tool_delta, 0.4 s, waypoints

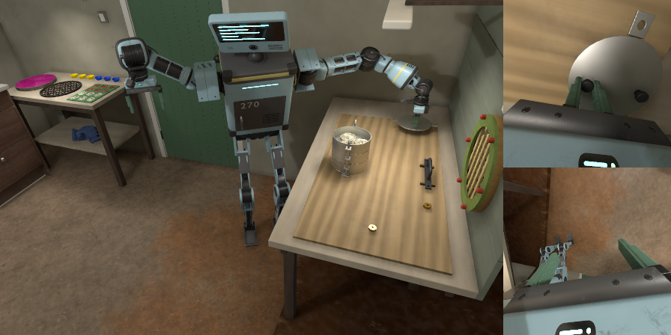R -450 545 1206, 0 100 0, -99 0 -14, 110. L 809 905 1571, 0 100 0, 40 0 91, 21. Base. Camera 973, -4 58 81, 100 7 0

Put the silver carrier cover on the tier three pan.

R500500500500500500500 L573405414499500546479
